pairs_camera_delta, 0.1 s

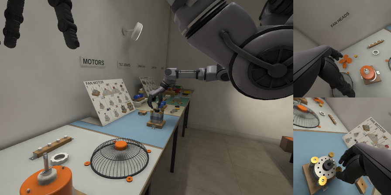R 55 60 938, -5 98 20, -98 -1 -20, 23, tips 15 28 124, 22 66 125, 5 66 125, -11 40 66, -27 38 59. L -161 -84 202, -5 98 20, 99 8 -15, 96, tips 15 12 123, 26 -105 124, 5 -106 125, -16 -106 122, -40 -102 103. Base. Camera 360, 5 -98 -20

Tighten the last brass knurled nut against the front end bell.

R: grip=+1 thumb thumb_x=+0 thumb_y=+0 thumb_z=+0 index index_x=+0 index_y=+0 index_z=+0 ring ring_x=+0 ring_y=+0 ring_z=+0 little little_x=+0 little_y=+0 little_z=+0 | base forward=+0 left=+0 turn_left=+0.0
